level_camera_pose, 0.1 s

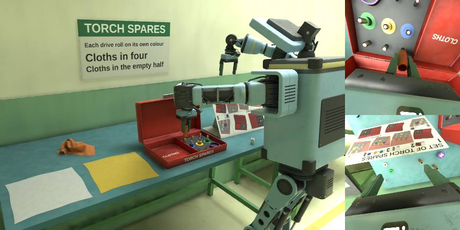R 366 306 1757, -1 100 1, -82 0 -58, 110. L 93 571 1415, -1 100 0, -82 -1 -57, 23. Base. Camera 665, 1 32 95, 100 -4 0
R592576689499600501418500442110 L523643604499600500418499443023 B500500500

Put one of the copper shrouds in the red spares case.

L523644604499600500418499443016
